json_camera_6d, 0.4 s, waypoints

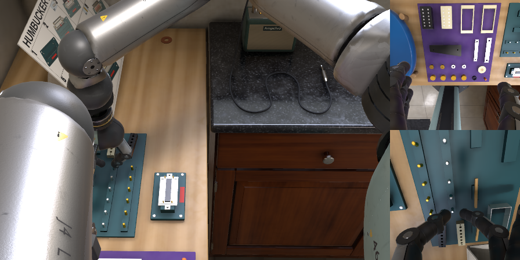R -190 70 895, -3 62 79, -100 -4 -2, 12, tips 0 -15 145, 23 98 133, 0 14 146, -23 98 133. L -153 195 514, 1 66 75, 10 -75 66, 126, tips 0 76 145, 23 -74 147, 0 -74 147, -23 -74 147. Base. Camera 769, 0 -66 -75
{"right": {"position": [-0.190, 0.070, 0.895], "rotation": [-0.019, 0.787, -0.617, -0.999, -0.036, -0.016], "gripper": 0.012, "thumb": [0.000, -0.015, 0.145], "index": [0.023, 0.098, 0.133], "middle": [0.000, 0.014, 0.146], "ring": [-0.023, 0.098, 0.133]}, "left": {"position": [-0.153, 0.195, 0.514], "rotation": [-0.995, -0.068, 0.068, 0.096, -0.745, 0.660], "gripper": 0.126, "thumb": [0.000, 0.076, 0.145], "index": [0.023, -0.074, 0.147], "middle": [0.000, -0.074, 0.147], "ring": [-0.023, -0.074, 0.147]}, "base": [0.000, 0.000, 0.000]}

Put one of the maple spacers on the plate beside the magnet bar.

{"right": {"position": [-0.231, 0.069, 0.910], "rotation": [-0.017, 0.753, -0.658, -0.999, -0.045, -0.025], "gripper": 0.013, "thumb": [0.000, -0.016, 0.145], "index": [0.023, 0.102, 0.128], "middle": [0.000, 0.015, 0.147], "ring": [-0.023, 0.102, 0.128]}, "left": {"position": [-0.153, 0.194, 0.514], "rotation": [-0.995, -0.067, 0.069, 0.096, -0.746, 0.659], "gripper": 0.126, "thumb": [0.000, 0.076, 0.145], "index": [0.023, -0.074, 0.147], "middle": [0.000, -0.074, 0.147], "ring": [-0.023, -0.074, 0.147]}, "base": [0.000, 0.000, 0.000]}
